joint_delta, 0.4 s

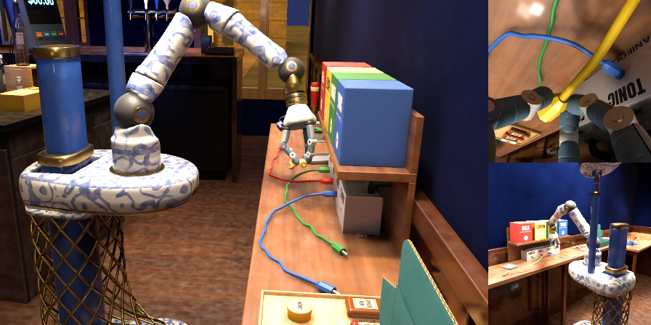R joints -48 31 -46 105 -3 41 -4, 553 -4 141, 24 -37 -90, 95 26 14, 8, tips 0 -25 145, 5 1 147, -5 2 147. Torso joints 545. Base. Camera 623 -1240 503, -18 94 -29, 98 20 1

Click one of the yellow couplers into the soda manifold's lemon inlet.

R696446585542497381248532t500530483i462479459m539478459 B500500500
